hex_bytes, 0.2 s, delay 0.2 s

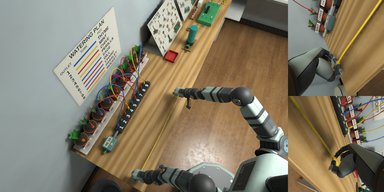R 233 1126 623, 13 95 29, -89 -2 46, 2, tips 15 28 90, 17 48 91, 6 37 53, -9 36 47. L -46 1127 86, -17 95 -27, 89 2 -46, 2, tips 15 -28 90, 15 -48 92, 5 -38 53, -8 -36 47. Base. Camera 1151, -1 88 48, 100 1 0

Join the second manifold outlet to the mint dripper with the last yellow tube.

7D680371A749972861FFF8008008008008008008008008008008008007DB7F27318AC96E7A3FFF800800800800800800800800800800800800800800800
